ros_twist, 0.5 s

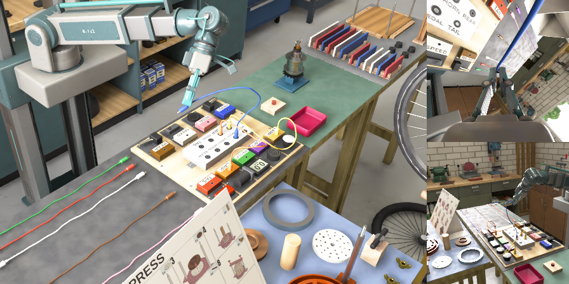R 622 43 220, 16 -60 -79, 62 -56 55, 5. Camera 1369 -743 960, -49 60 -63, 75 66 5

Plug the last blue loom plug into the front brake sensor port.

twist: {linear: {x: -0.058, y: 0.236, z: 0.014}, angular: {x: 0.52, y: -0.62, z: -0.25}}
gripper: {position: 0.000}
